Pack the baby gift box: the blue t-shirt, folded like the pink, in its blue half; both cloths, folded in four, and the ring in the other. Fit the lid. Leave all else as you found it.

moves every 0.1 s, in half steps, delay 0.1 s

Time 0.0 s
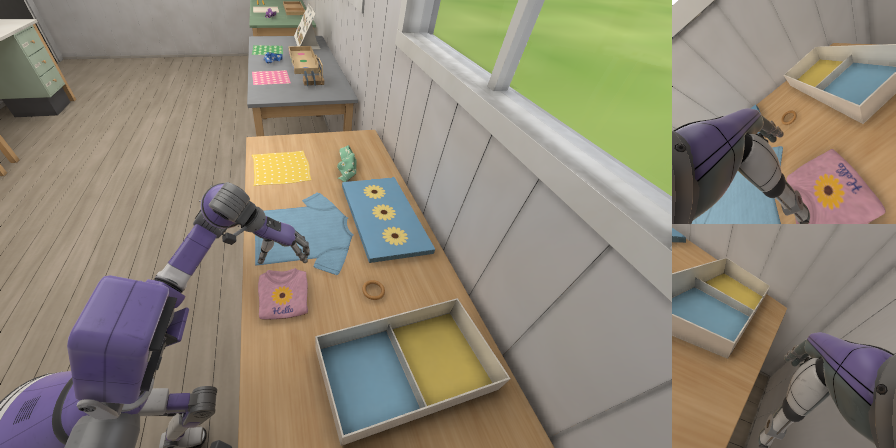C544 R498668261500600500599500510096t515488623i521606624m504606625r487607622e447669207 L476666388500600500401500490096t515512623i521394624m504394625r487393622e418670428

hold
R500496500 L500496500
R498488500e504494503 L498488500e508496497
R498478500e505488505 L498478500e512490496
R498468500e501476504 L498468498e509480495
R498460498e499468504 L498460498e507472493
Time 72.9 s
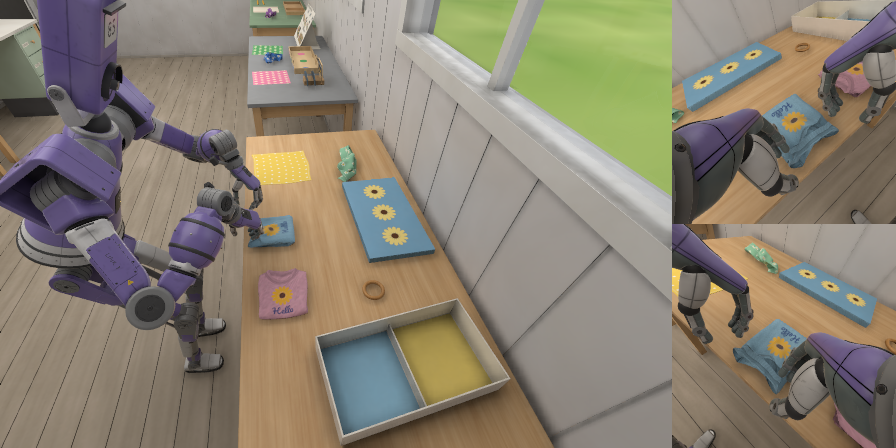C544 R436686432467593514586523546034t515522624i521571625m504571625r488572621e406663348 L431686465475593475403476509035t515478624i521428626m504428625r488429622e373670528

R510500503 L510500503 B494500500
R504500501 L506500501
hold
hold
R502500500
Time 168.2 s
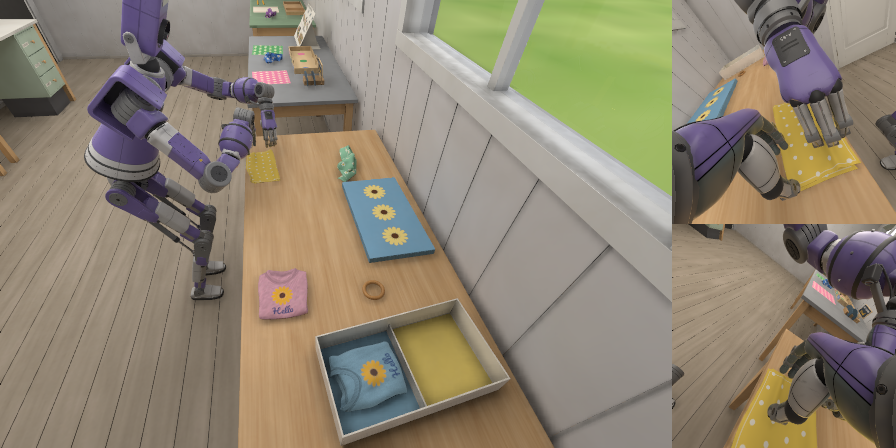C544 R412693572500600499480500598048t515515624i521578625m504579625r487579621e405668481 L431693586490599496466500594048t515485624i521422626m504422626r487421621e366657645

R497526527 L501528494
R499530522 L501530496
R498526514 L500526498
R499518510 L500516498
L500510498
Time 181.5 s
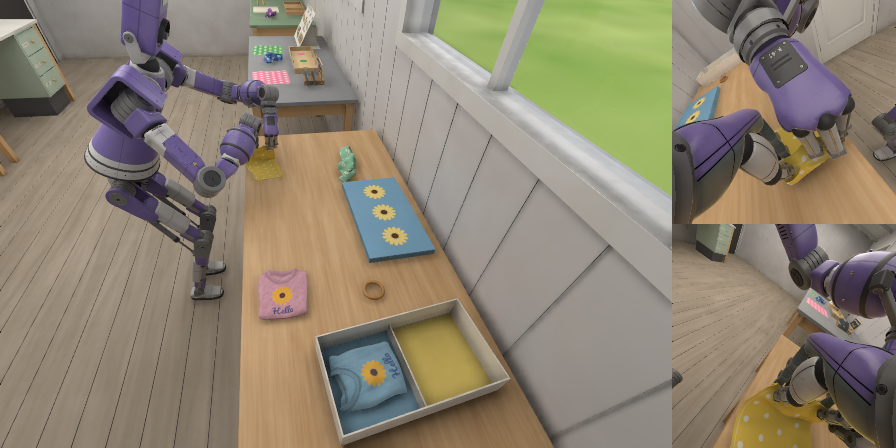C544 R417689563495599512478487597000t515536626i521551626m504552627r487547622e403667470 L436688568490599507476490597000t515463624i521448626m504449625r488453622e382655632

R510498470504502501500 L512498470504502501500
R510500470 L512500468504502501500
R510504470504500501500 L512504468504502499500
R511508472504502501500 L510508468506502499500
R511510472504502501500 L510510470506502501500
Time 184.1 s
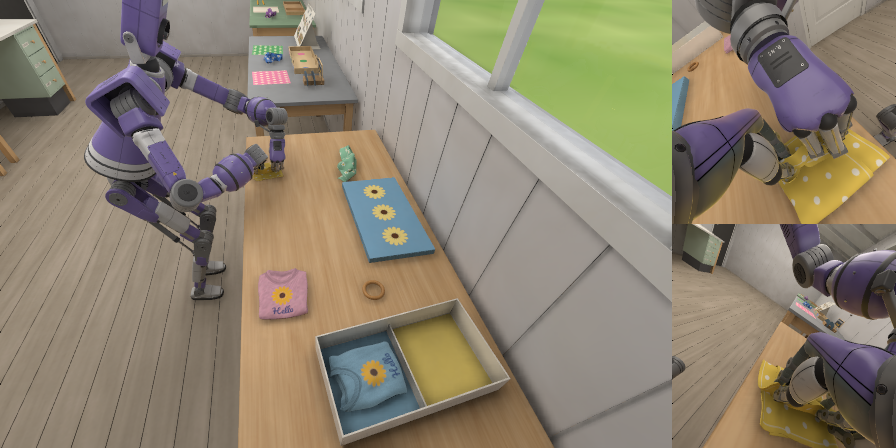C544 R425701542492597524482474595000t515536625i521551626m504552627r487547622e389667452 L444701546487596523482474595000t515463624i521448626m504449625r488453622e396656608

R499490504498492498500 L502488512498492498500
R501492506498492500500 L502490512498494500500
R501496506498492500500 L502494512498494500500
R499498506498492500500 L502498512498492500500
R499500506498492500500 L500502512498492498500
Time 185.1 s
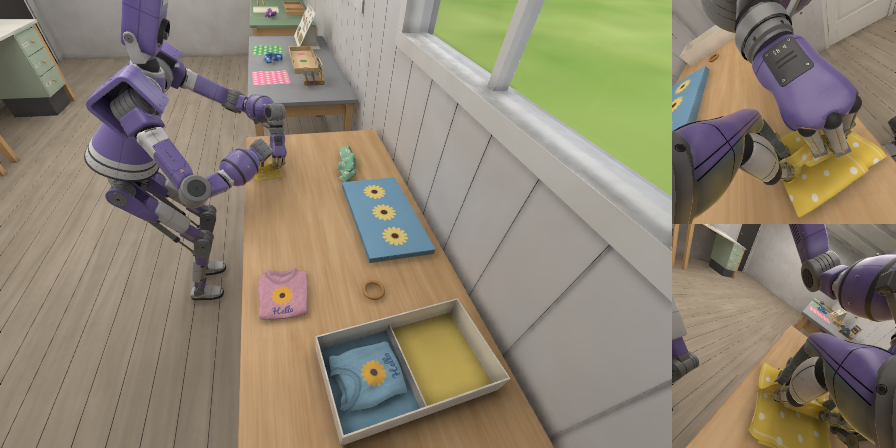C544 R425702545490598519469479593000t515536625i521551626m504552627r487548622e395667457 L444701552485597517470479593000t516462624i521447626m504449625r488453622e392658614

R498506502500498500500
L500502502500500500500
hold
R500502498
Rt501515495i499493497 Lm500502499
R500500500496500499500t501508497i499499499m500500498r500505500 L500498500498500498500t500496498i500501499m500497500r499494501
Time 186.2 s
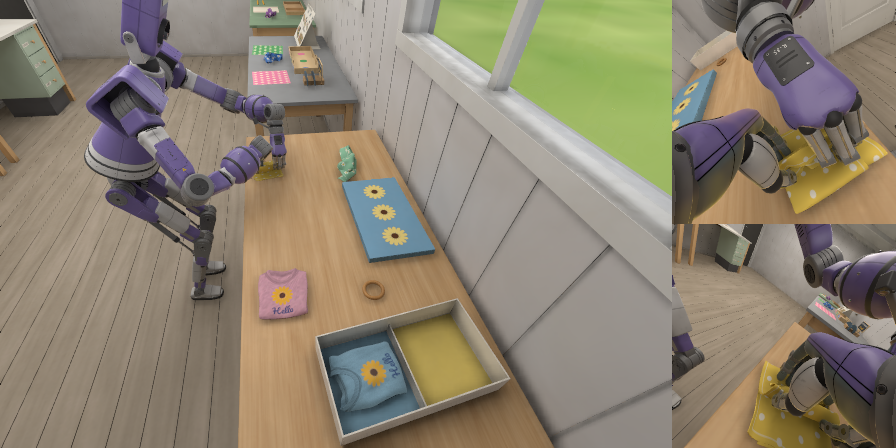C544 R424702546492599513468485594027t515526624i521568626m504567626r486567622e397666459 L444702553487599511468485593028t515475624i521431626m504434625r488433622e389660618

R499498504492500499500t500499500 L498498502492500497500t500501500
R499498504494500497500e513490504 L498498502494500499500
R501496504494500497500 L498498502494500499500
R500498502492500497500 L500498502492500497500
R498500502492500497500 L500502502489500495500
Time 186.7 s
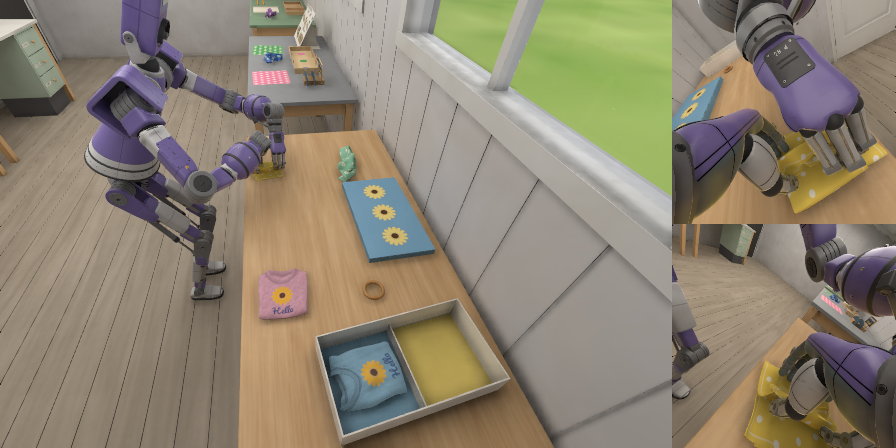C544 R424702547494600506468492594037t515521624i521573625m504572626r487573622e399665460 L444701553489599505467492594036t515479624i521427625m504428625r488427621e387661620

R498504502490500497500 L498504502489500495500
R500506502489500495500 L498504500490500497500
R502504500489500495500 L500502498490500497500
R503502492 L503502492
R504502483 L506500485
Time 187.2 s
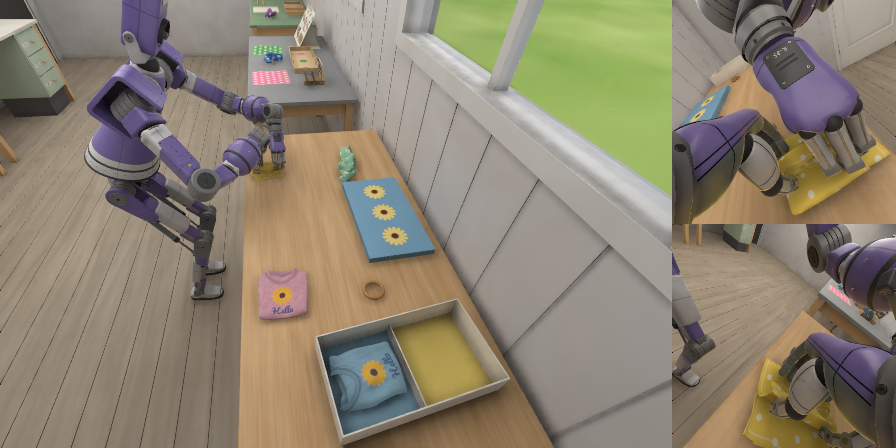C544 R424702547498600497468502595037t515521624i521573625m504572626r487573622e402664463 L444702553492600495467502594036t515479624i521427625m504428625r488427621e383663622

R505500479 L508500481
R505500479 L506500481
R506500481 L506500483
R508500481 L506500483
R507500479 L506500481
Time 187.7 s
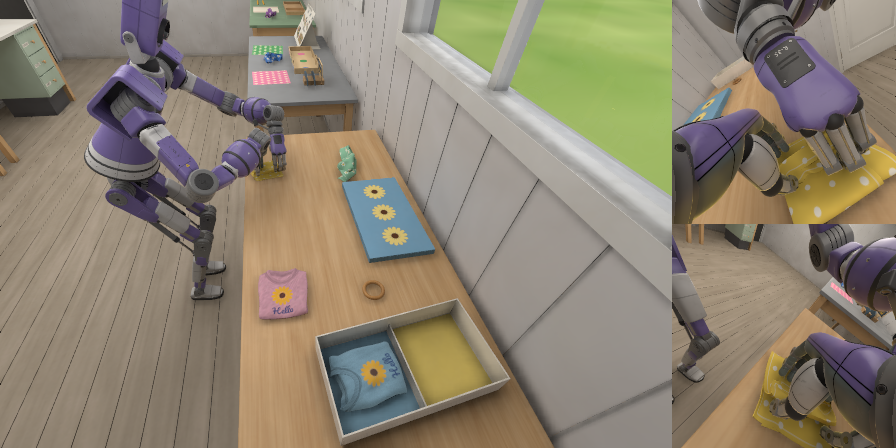C544 R426702542498600496468503595037t515521624i521573625m504572626r487573622e401663459 L446702549493600494467503594036t515479624i521427625m504428625r488427621e385664618

R507500479 L506500481
R508500481 L506500481
R508500481 L508500483
R506500481 L508500483
R505500479 L506500483
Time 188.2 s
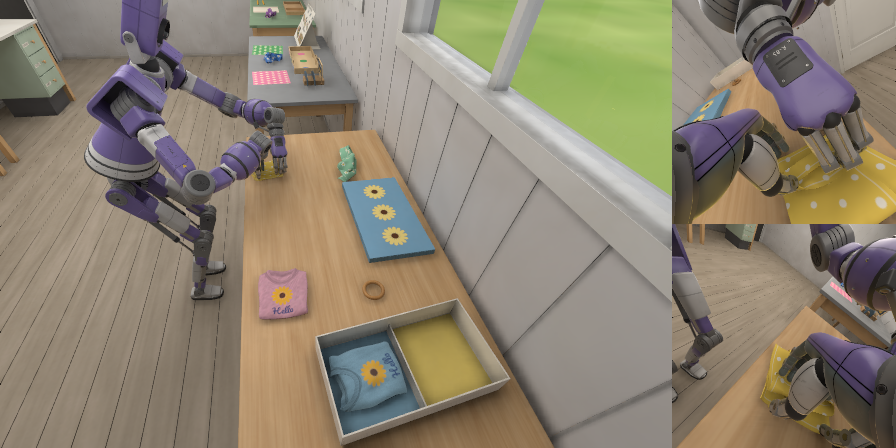C544 R427702536498600496468503595037t515521624i521573625m504572626r487573622e399661456 L447702544492600494467503594036t515479624i521427625m504428625r488427621e387663614

R507500479 L506500483
R507500479 L506500481
R506500481 L508500481e511494491
R506502481 L506500483
R508502481 L506500483
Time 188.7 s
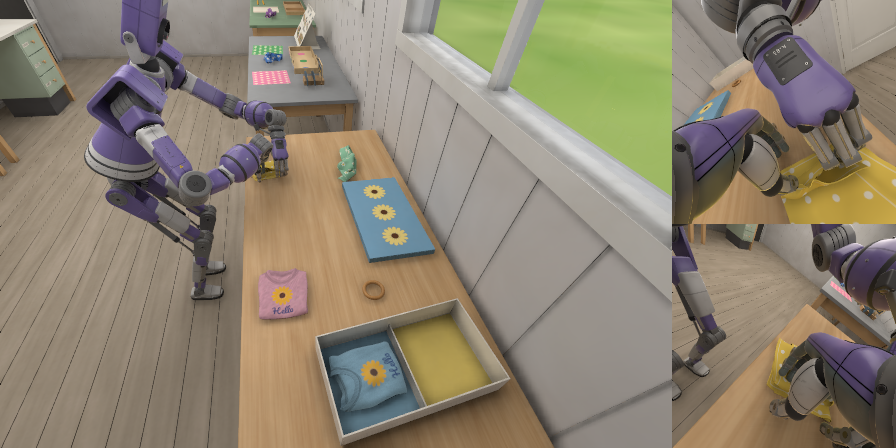C544 R429702531498600496468503595037t515521624i521573625m504572626r487573622e398660452 L449702539493600494467503594036t515479624i521427625m504428625r488427621e390663611

R507498479 L506498483
R505488479498504500500 L506490487
R504478481498508500500 L505480489
R504474481500508500500 L505476491
R503474477500510500500 L505474493
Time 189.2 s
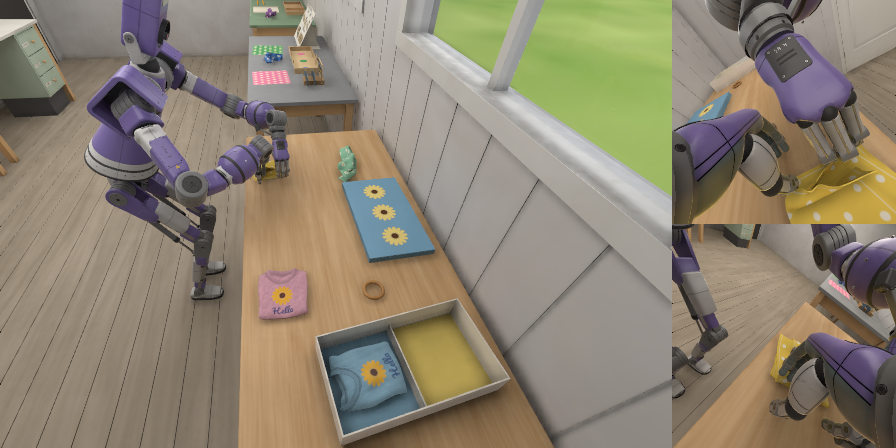C544 R431700526498600495470504595037t515521624i521573625m504572626r487573622e397658449 L450700535493600494467503594036t515479624i521427625m504428625r488427621e392661608

R502468471500516500500 L506466501498498500500
R499460464500520500500 L507458509498494500500
R499456460500522500500 L506454515500492500500
R497460462500522500500 L506456513502494500500
R499476474500514502500 L505472507
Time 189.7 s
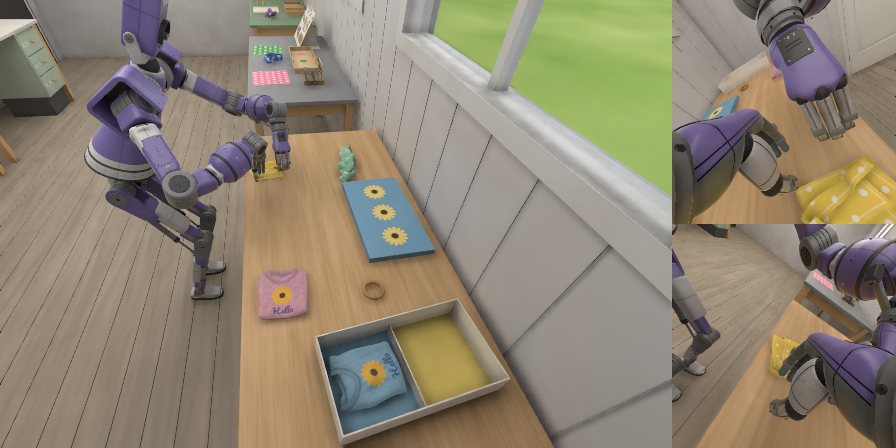C544 R431691517498600496485504599037t515521624i521573625m504572626r487573622e393652440 L452690536493600493464504593036t515479624i521427625m504428625r488427621e394658609

hold
hold
R500500502
hold
hold
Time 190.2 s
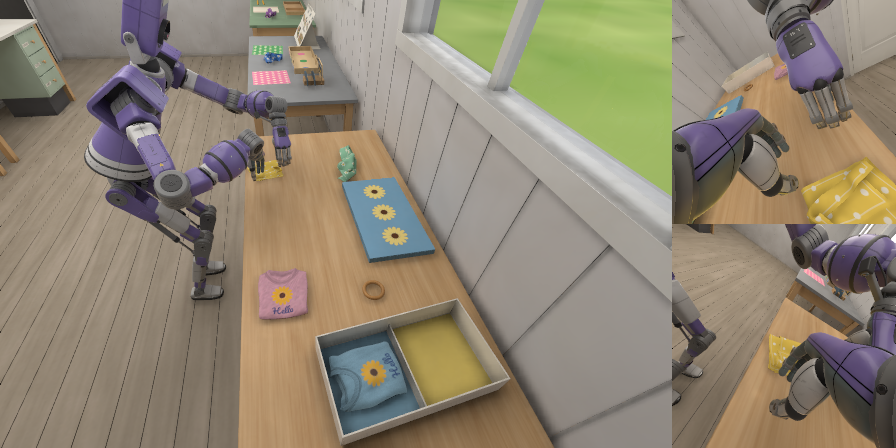C544 R431688514496600496491503600037t515521624i521573625m504572626r487573622e391649437 L452686537493600494463503593036t515479624i521427625m504428625r488427621e395656610

hold
R501500506 L499496508500498500500
R504500512500498500500 L498492518
R505500522498496500500 L498488531502496498500
R506500529498494500500 L495484539502496498500
R507502537496492501500 L494478549504494497500
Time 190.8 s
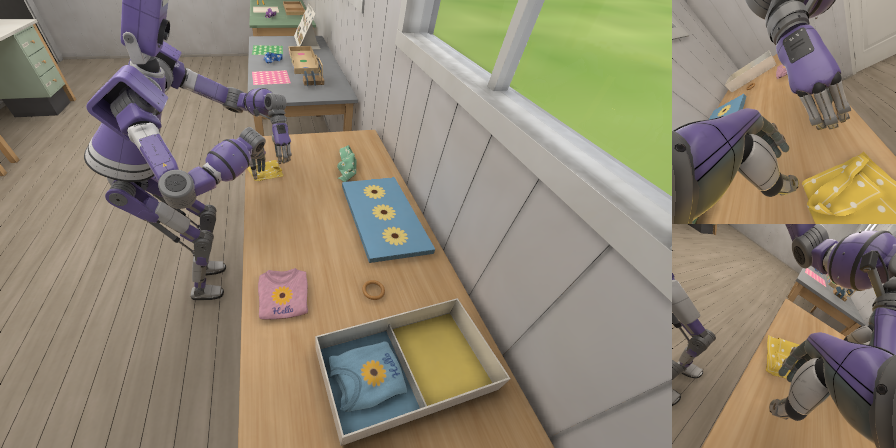C544 R431688518496600496489504599037t515521624i521573625m504572626r487573622e393650439 L452684542494600494461503592036t515479624i521427625m504428625r488427621e394656613

R507502541496490501500 L493476557504492497500
R508502545496490501500 L492476564503492496500
R508502545496490503500 L490478564504492497500
R508504545496488503500 L490480566504492497500
R508504545496488501500 L490486566504492497500
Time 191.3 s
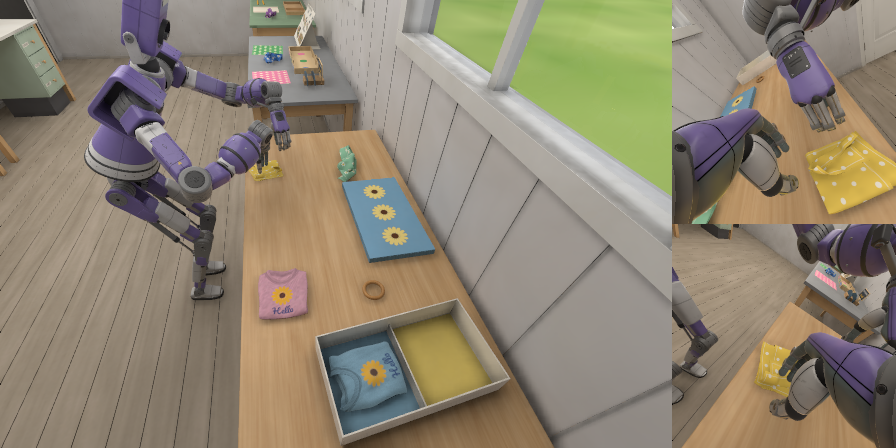C544 R433688529495600492480507598037t515521624i521573625m504572626r487573622e401654450 L450678558498600497455501589036t515479624i521427625m504428625r488427621e389655624

R506506546496490501500 L488490566504492497500
R506508546496490501500 L488494566504492497500
R506510544496492501500 L489498568502490500500
R504516544496492501500 L487500570502490500500e462488545
R503520542496494501500 L485500569500490500500
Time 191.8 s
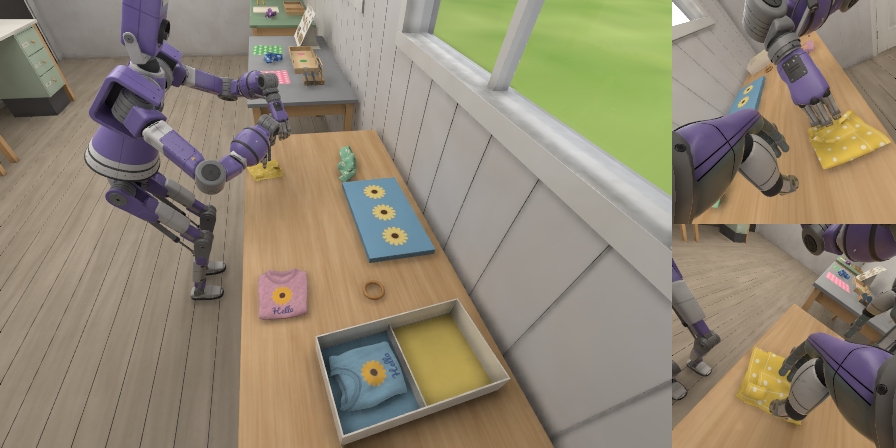C544 R435690540495599487471511595037t515521624i521573625m504572626r487573622e409656463 L448676576500600500447500585036t515479624i521427625m504428625r488427621e381653636

R503526540496494501500 L483500567500488500500
R504530532496492501500 L482500565500488502500
R503534524496492501500 L482500561500490502500
R502534514 L483500557500490500500
R501532506 L484500546500492500500
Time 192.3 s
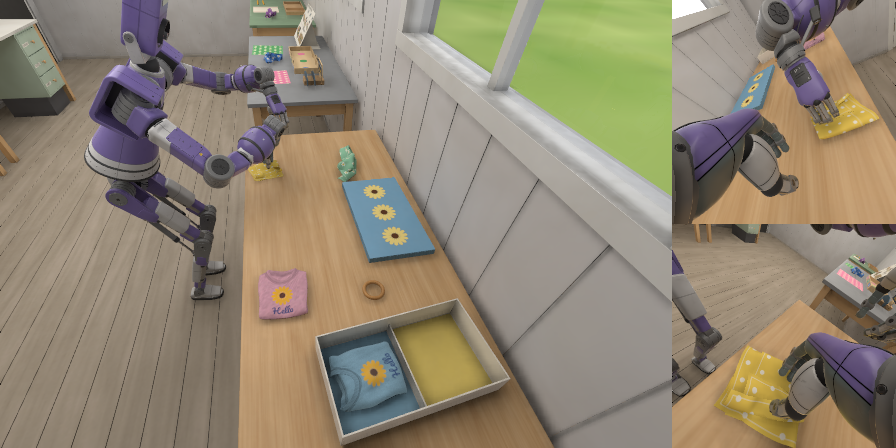C544 R436698549495598483465514593037t515521624i521573625m504572626r487573622e412658474 L443676593500600500439500579036t515479624i521427625m504428625r488427621e370650646

R502524500 L488500534500494500500
R502516500 L493500521
R502508498 L496500513
R501502494
R503500490
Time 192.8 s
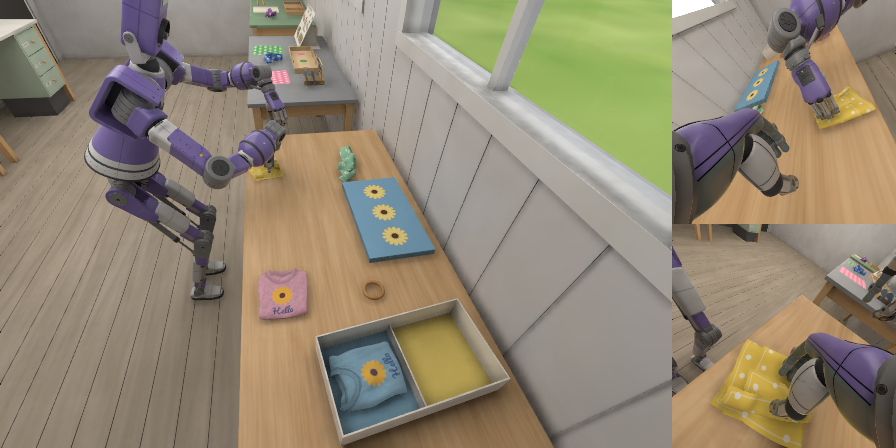C544 R437703549495598483465514593037t515521624i521573625m504572626r487573622e411660475 L441676600500600499436500577036t515479624i521427625m504428625r488427621e364649651

R504500487
R506500485
R506500485
R508500483 L500500500500498500500
R508500483
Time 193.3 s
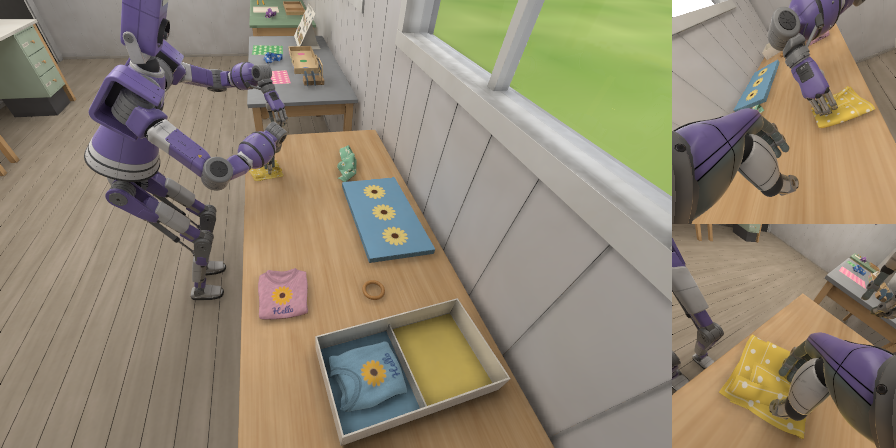C544 R438703545495599483465514593037t515521624i521573625m504572626r487573622e410659473 L441676600500600500436500577036t515479624i521427625m504428625r488427621e364649651

R506500485
R506500485
R506498483
R506500483
R506500485
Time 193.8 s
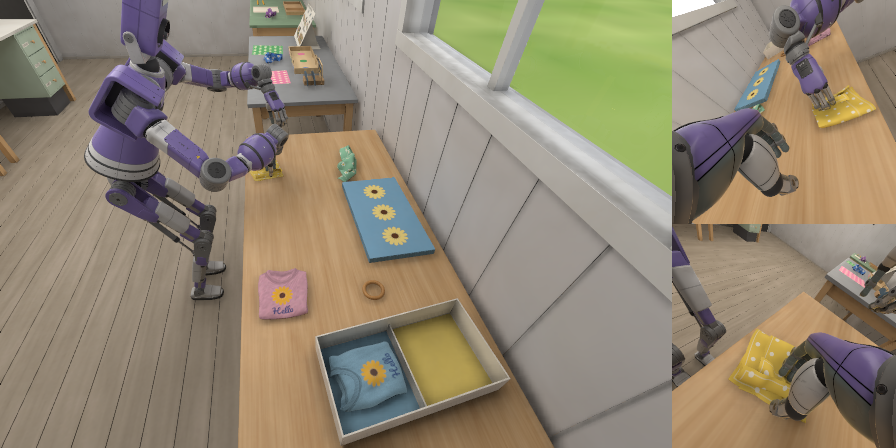C544 R440703541495599483465514593037t515521624i521573625m504572626r487573622e410659470 L441676600500600500436500577036t515479624i521427625m504428625r488427621e364649651

R508500483
R508500483
R506500485
R506500485
R506498483
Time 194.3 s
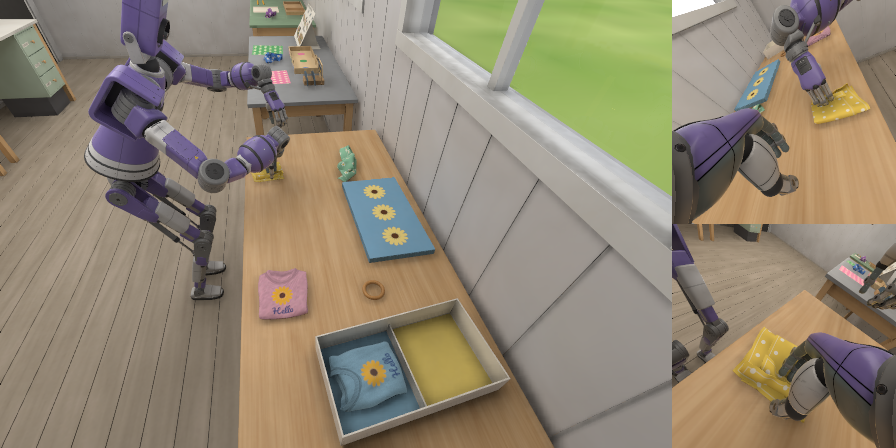C544 R441703537495598483465514593037t515521624i521573625m504572626r487573622e409658468 L441676600500600500436500577036t515479624i521427625m504428625r488427621e364649651

R506500483
R506500485
R508500485
R508500483
R506500483
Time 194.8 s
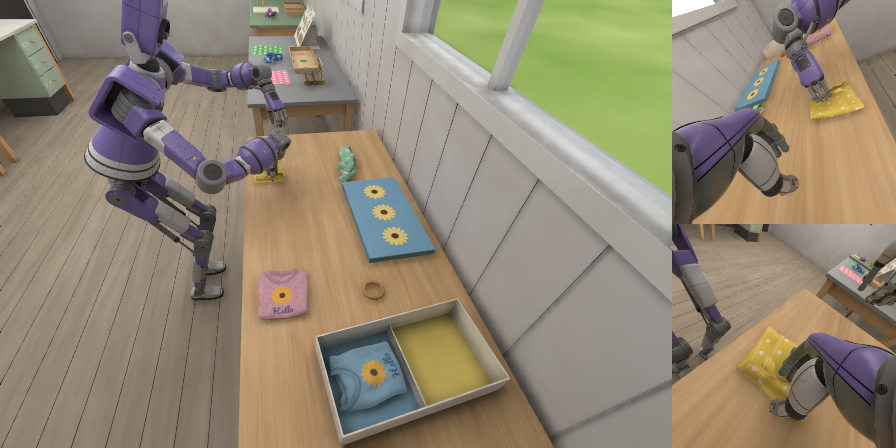C544 R443703532495599483465514593037t515521624i521573625m504573626r487573622e409657465 L441676600500600500436500577036t515479624i521427625m504428625r488427621e364649651

R504500487
R505500491
R505498491
R505486489e505486489
R506470487
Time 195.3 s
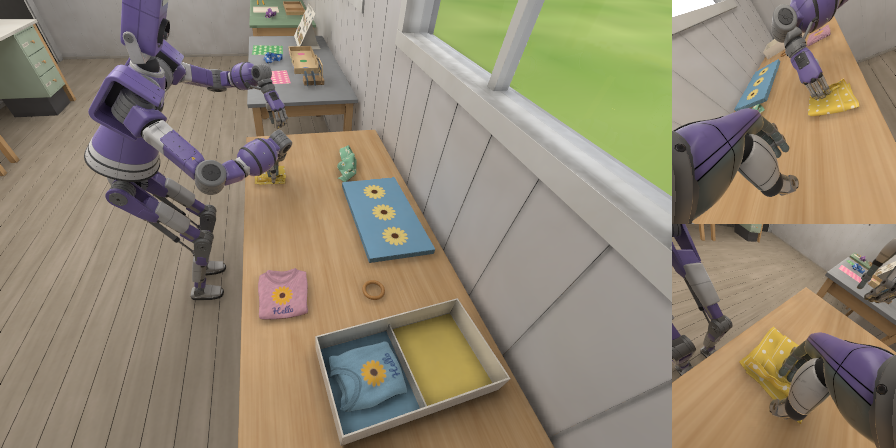C544 R444702529495598483465514593037t515521624i521573625m504573626r487573622e408657463 L441676600500600500436500577036t515479624i521427625m504428625r488427621e364649651

R503452492
R496444501
R496460503
hold
hold
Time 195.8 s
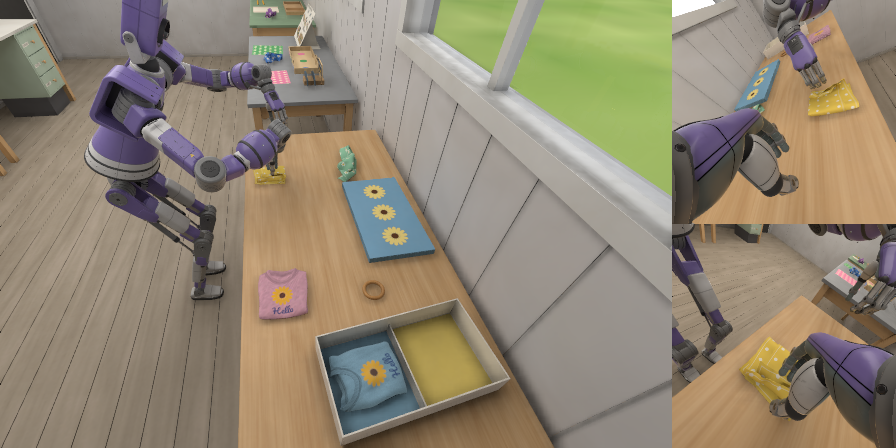C544 R444692528496598483465514593037t515521624i521573625m504573626r487573622e410652461 L441676600500600500436500577036t515479624i521427625m504428625r488427621e364649651

hold
hold
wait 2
R499500508t500497500i500503500m500503499r500503500
R496500517502502500500
R493500527504506499500
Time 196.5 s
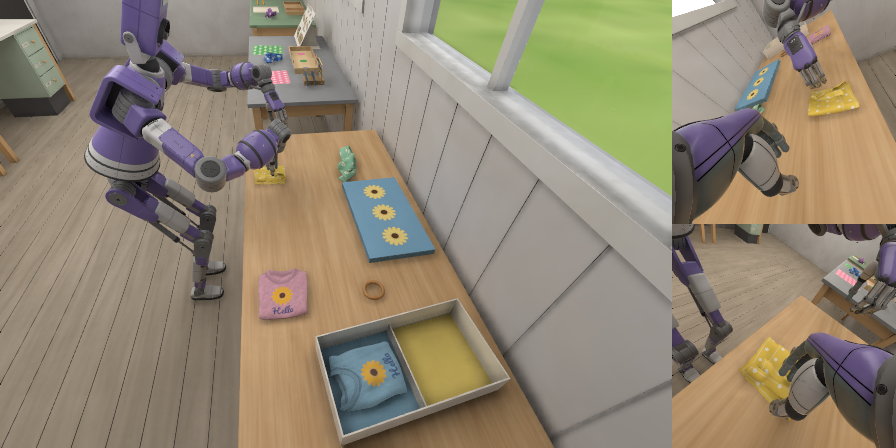C544 R444692529495598483465514593038t515521624i521573625m504573626r487573622e410652462 L441676600500600500436500577036t515479624i521427625m504428625r488427621e364649651

R491500536504508499500
R489502542506510499500
R488504546506512499500
R488506544508512501500
R488508546508514501500
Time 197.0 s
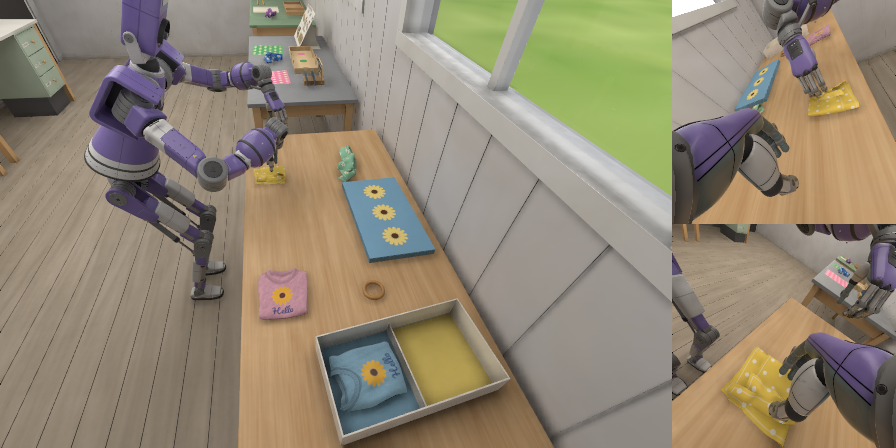C544 R442692538495599488472510596042t515518624i521576625m504575625r487576622e410655465 L441676600500600500436500577036t515479624i521427625m504428625r488427621e364649651

R489510542508514499500
R487514538506512499500
R490526530504506499500
R493538523
R496542513
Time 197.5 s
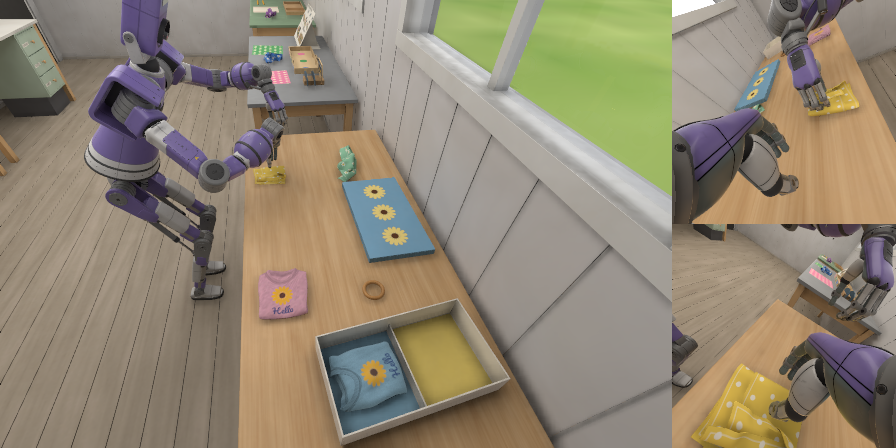C544 R439696549493600494482505598042t515518624i521576625m504575625r487576622e409659469 L441676600500600500436500577036t515479624i521427625m504428625r488427621e364649651

R498540502
R500532500
R500524500
hold
hold
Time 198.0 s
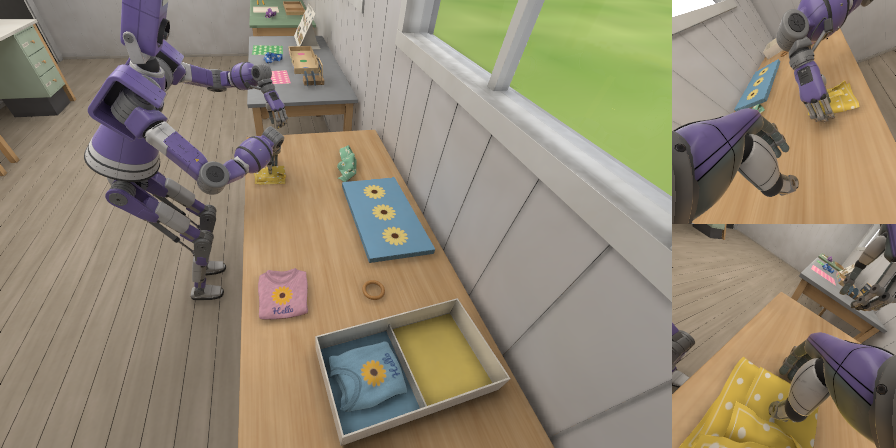C544 R438705551494600494482504598042t515518624i521576625m504575625r487576622e407663471 L441676600500600500436500577036t515479624i521427625m504428625r488427621e364649651

hold
R500502498t500506500i500496500m500496501r500495500
hold
R501502496t500506500i500496500r500495500
Rt500505500i500496500m500495500r500495500
R501502494t500505500i500496500m500495500r500495500
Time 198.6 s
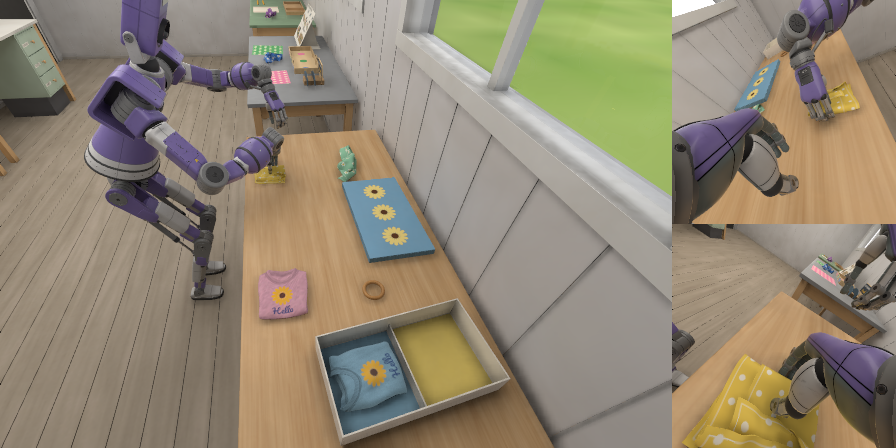C544 R439705550494600495482504598033t515524625i521571625m504572625r487570622e406663470 L441676600500600500436500577036t515479624i521427625m504428625r488427621e364649651

Rt500505500i500496500m500495500r500495500
R499502496t500505500i500496500m500495500r500495500
Rt500505500i500496500m500495500r500495500
R501502496t500506500i500496500m500495500r500495500
Rt500506499i500496500m500495500r500495500
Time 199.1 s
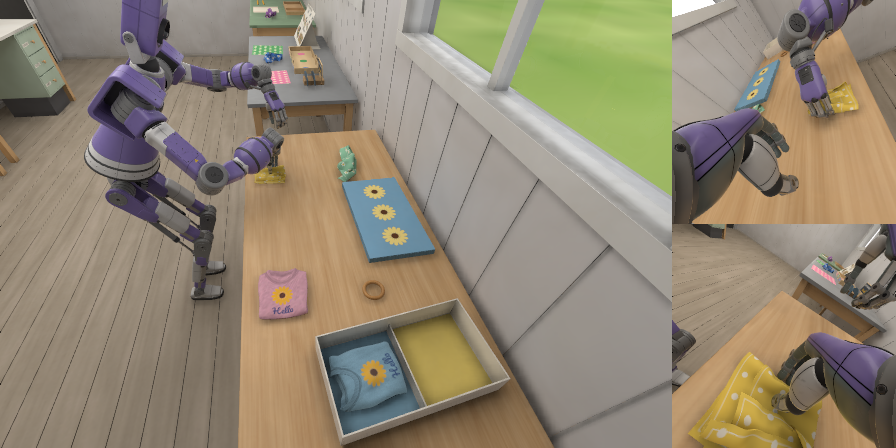C544 R439705549494600495482504598021t515529625i521565625m504564626r487562622e406663470 L441676600500600500436500577036t515479624i521427625m504428625r488427621e364649651

R501502496t500507499i500496500m500494500r500495500
Rt500507499i500495500m500494499r500495500
R501502496i500495500m500494500r500495500
Rt500505500i500495500m500494500r500495500
R501502496t500505500i500495500m500494500r500494500
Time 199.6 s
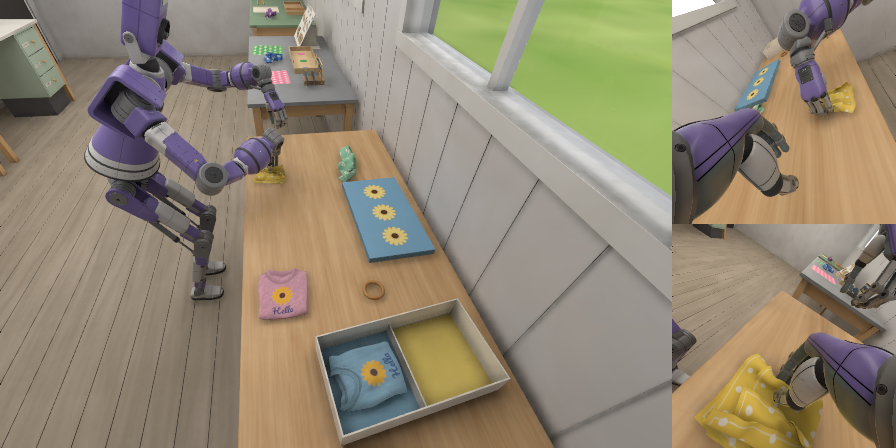C544 R439705549494600495482504598007t515536624i521559626m503557626r487555622e406663469 L441676600500600500436500577036t515479624i521427625m504428625r488427621e364649651

R499504496t500505500i500494500m501493499r500494500
R499504496t500507500i500493500m501492499r500495500
R501504494t500503499i500492499m501497499
Ri500491497
Rt500512497m500494497
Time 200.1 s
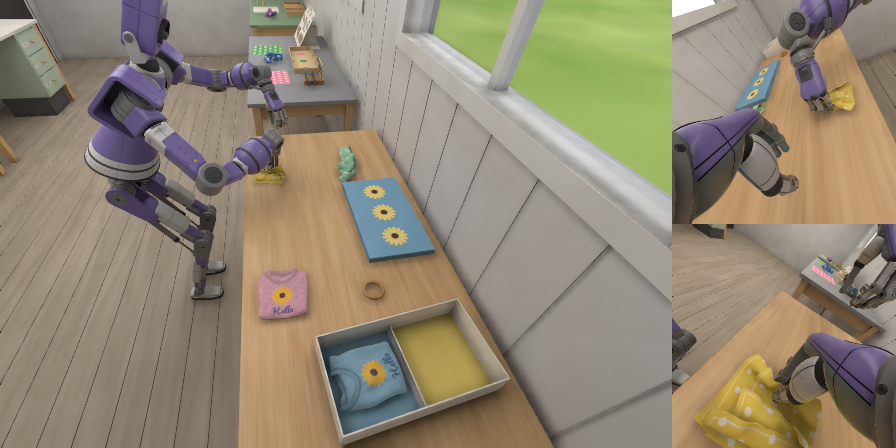C544 R439705548494600495482504598004t516535626i522554627m504554627r487548622e406662469 L441676600500600500436500577036t515479624i521427625m504428625r488427621e364649651

Rt500517495i499492497m500492497
Rt501519495i498492497
hold
R500506500
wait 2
R500502498
R500496498 L502500500
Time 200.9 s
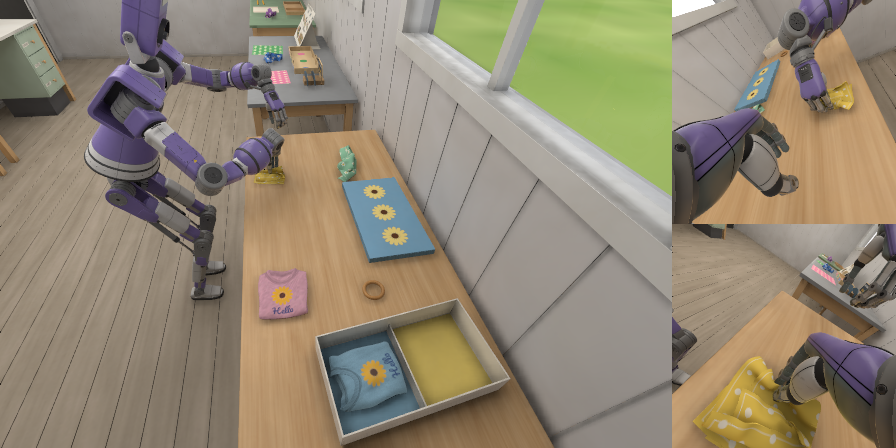C544 R439705548494600495482504598002t515536626i521553626m504553627r487547622e406662468 L441676600500600500436500577036t515479624i521427625m504428625r488427621e364649651

R501490496 L502498498
R501486496 L500496498
R501480496
R501476494 L498496500
R501472492 L500496498
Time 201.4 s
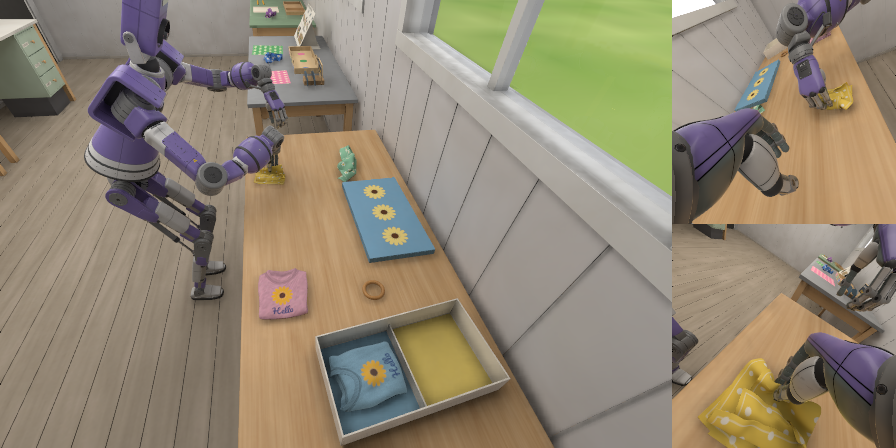C544 R439701547494600495482504598000t515537626i521553626m504552627r487547622e406661468 L441676600500600500436500577036t515479624i521427625m504428625r488427621e364649651

R503470490 L500494498
R502466486502502500500 L499494496
R502464484 L500494498500498500500
R503462477502502498500 L499494496
R505460475504502497500 L498492498
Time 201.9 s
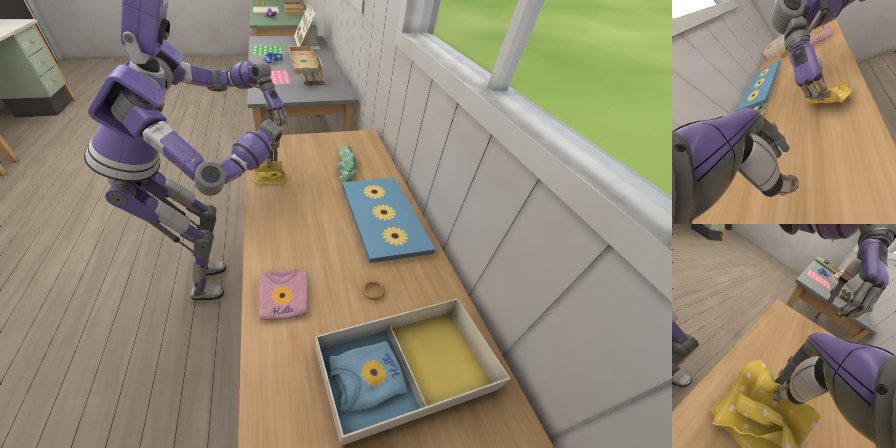C544 R440692543494600496483503599000t515537626i521553626m504552627r487547622e407658464 L441674599500600500435500576036t515479624i521427625m504428625r488427621e365649651

R504458471504502497500 L497490496
R505458473504504499500 L499490496
R505456477504508499500e498478472 L499492496500498500500
R506460483502512498500 L497492496
R507464489502516498500 L498492498
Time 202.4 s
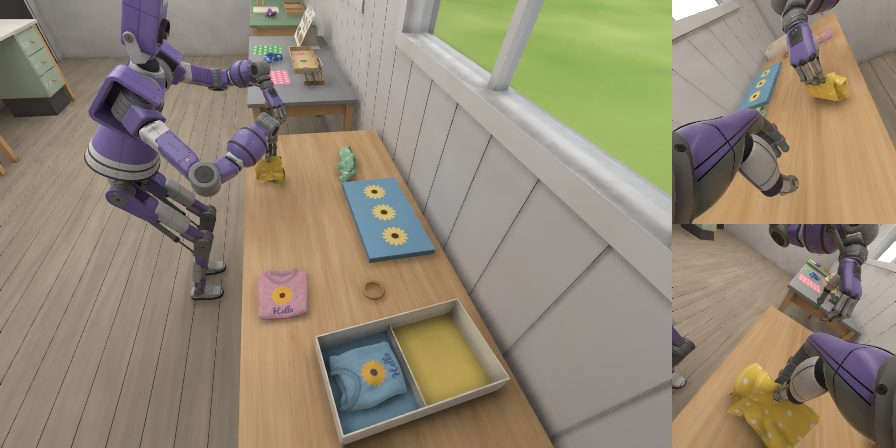C544 R441681536496600499488500599000t515537626i521553626m504552627r487547622e407654457 L440672598500600500434500575036t515479624i521427625m504428625r488427621e365648651

R507470491500518498500 L498492498
R507472493500520500500 L499492496
R507474495500520500500 L499490496500498500500
R507474495500520498500 L499490496
R507476495500520498500 L497490496
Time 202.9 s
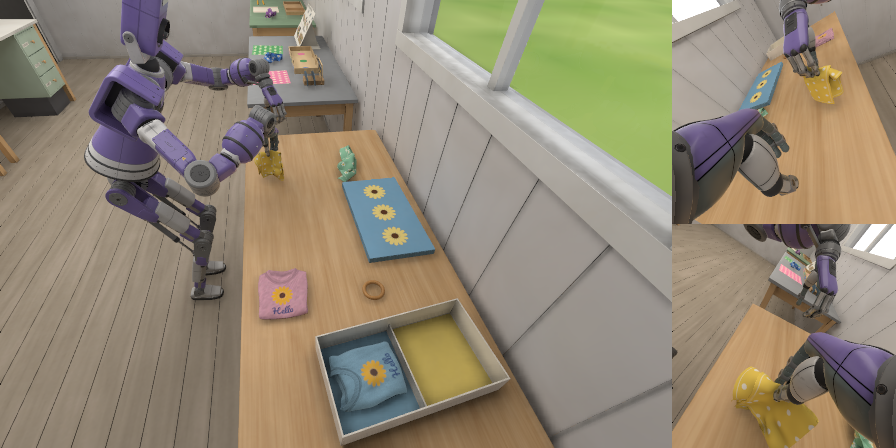C544 R443673534498600500506500600000t515537626i521553626m504552627r487547622e406650454 L440669597500600500434500575036t515479624i521427625m504428625r488427621e366647651

R508478497500520498500 L497490496
R508478497500520498500 L499490496
R508480497500520498500 L500492498500498500500
R510482499500520498500 L497492496
R508484499500520498500 L497492496
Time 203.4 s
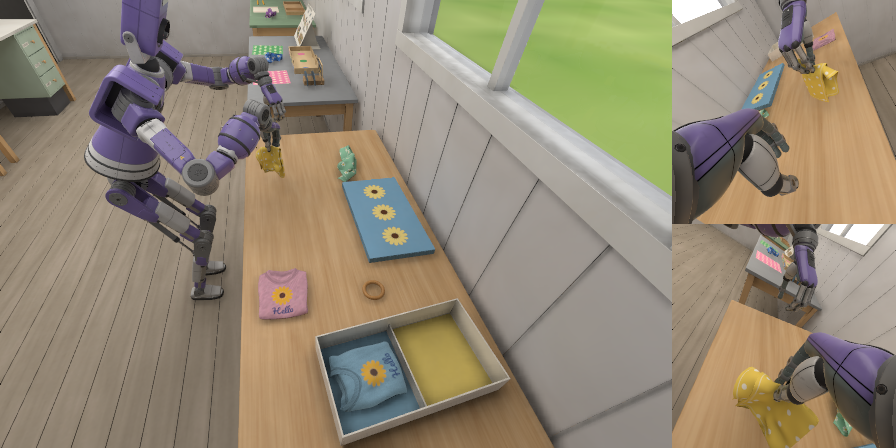C544 R445667533499600500524500597000t515537626i521553626m504552627r487547622e406648452 L439667596500600500433500574036t515479624i521427625m504428625r488427621e366646651

R508484499500520498500 L499490496
R508486499502520498500 L499490496500498500500
R508488501502520500500 L499492496
R508488501502520500500 L498492498
R506486501502520498500 L498490498
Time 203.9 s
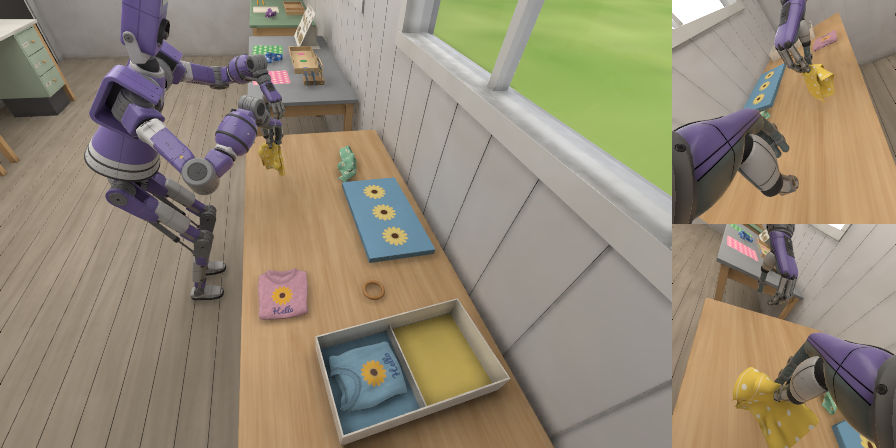C544 R447664533500600501542499591000t514537626i521553626m504552627r487547622e407647451 L439665595500600500432500574036t515479624i521427625m504428625r488427621e367646651

R506486501500520498500 L500490498
R508488501500520498500 L499492496500498500500
R508488501502520498500 L497492496
R508490501502520498500 L497492496
R508490501502518500500 L499490496
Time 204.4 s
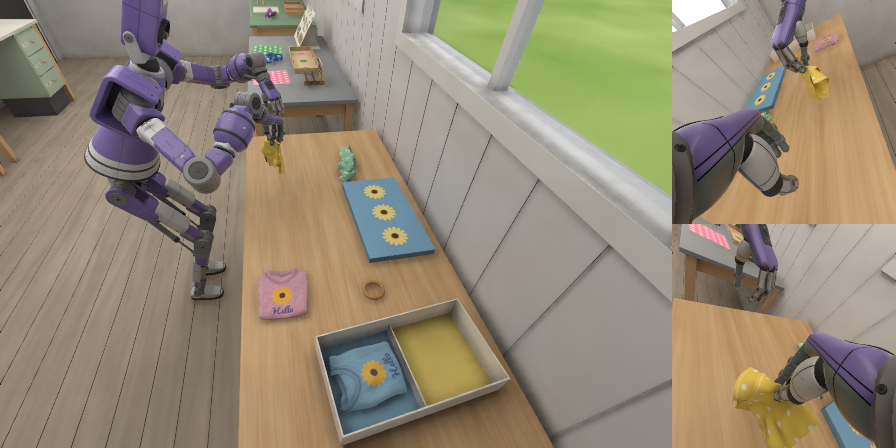C544 R449660534503600502558497581000t514537626i521553626m504552627r487547622e408646452 L439662595500600500432500573036t515479624i521427625m504428625r488427621e368645651

R508490501502518500500 L499490496
R508488499502520498500 L500490498500498500500
R508488499500522498500 L498492498
R508490501500520498500 L497492496
R508490501502520498500 L497492496
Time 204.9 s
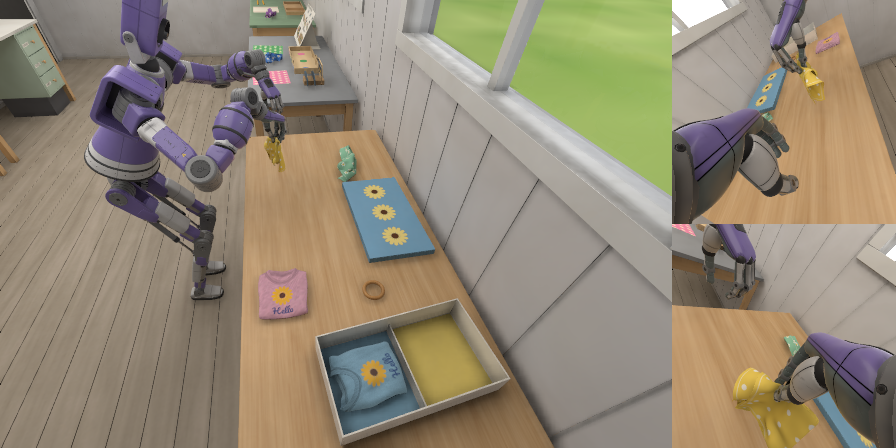C544 R452657534504600502572496569000t514537626i521553626m504552627r487547622e409646454 L438660594500600500431500572036t515479624i521427625m504428625r488427621e369644651

R508492501502520498500 L499490496
R508492501502520498500 L499490496500498500500
R508492501502520498500 L499490496
R508492501500520498500 L497492496
R508494501500518500500 L498492498
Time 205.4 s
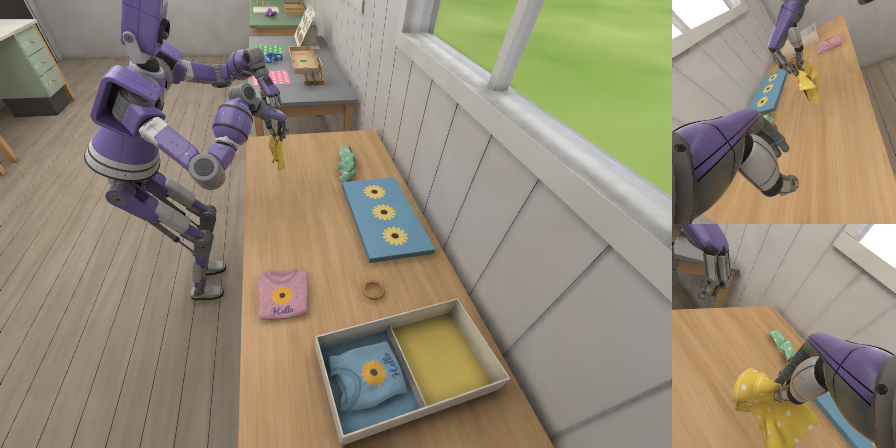C544 R454655534506600503583493555000t514537626i521553626m504552627r487547622e411646456 L438657593500600500430500572036t515479624i521427625m504428625r488427621e370643650

R508496501502516500500 L500492498
R506498501502516498500 L500492498500498500500
R506498501500516498500 L499494496
R506498501500514498500 L498494498
R506498501500512500500 L498496498
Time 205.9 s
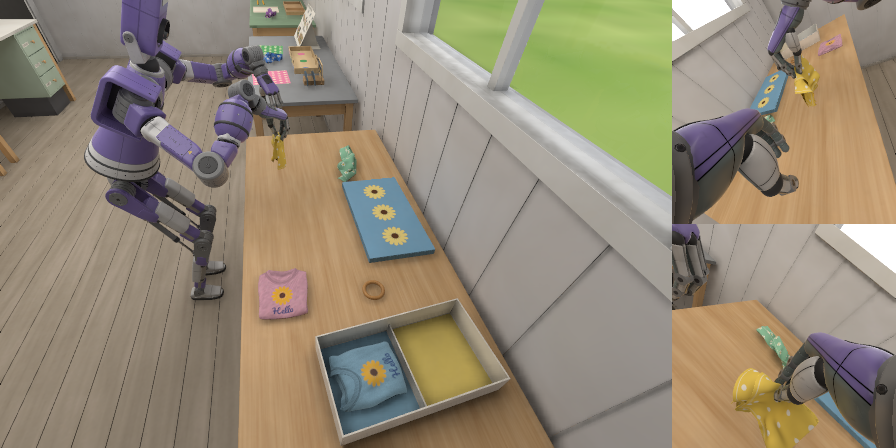C544 R456654534507600503591492541000t514537626i521553626m504552627r487547622e413646459 L438655592500600500430500571036t515479624i521427625m504428625r488427621e371643650

R504498499500510500500 L500496498
R504498499502510500500 L500496498
R504500499502508498500 L500496498
R504500501500506498500 L500496498
R502500502500506500500 L500496498
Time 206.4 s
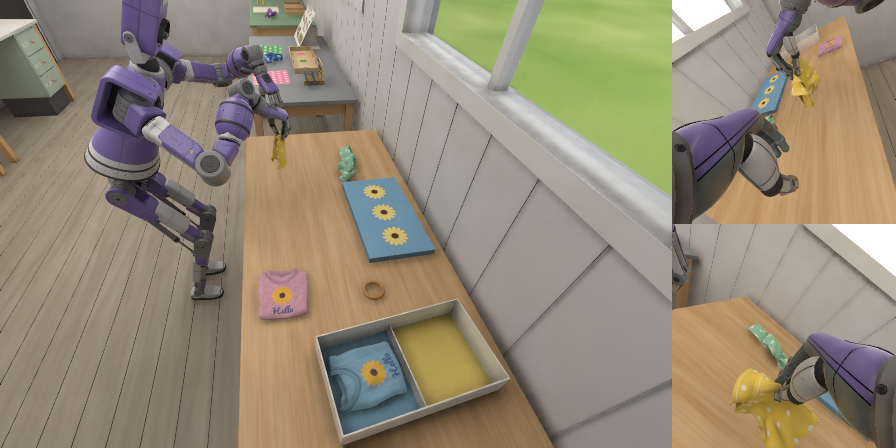C544 R457654534508600503594491533000t514537626i521553626m504552627r487547622e413646461 L437654592500600500430500571036t515479624i521427625m504428625r488427621e371642650

R502500500
R502500500500502500500
hold
R500500500
hold
